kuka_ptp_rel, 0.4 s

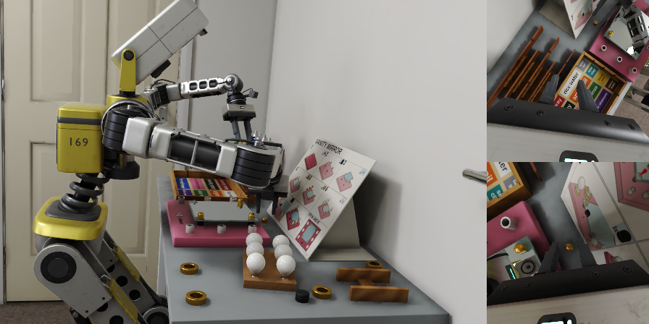R joints 81 30 -90 101 -96 59 -5, 452 9 42, 12 46 -88, 97 -26 0, 35. L joints 122 75 -107 102 -60 81 -41, 428 305 210, 18 -44 -88, -93 -37 0, 36. Torso joints 310. Base. Camera 95 -1303 430, 20 96 -18, 98 -19 8

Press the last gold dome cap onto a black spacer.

R: PTP_REL {A1 -0.41, A2 -0.11, A3 -0.18, A4 -0.22, A5 -0.38, A6 -0.32, A7 -0.08}
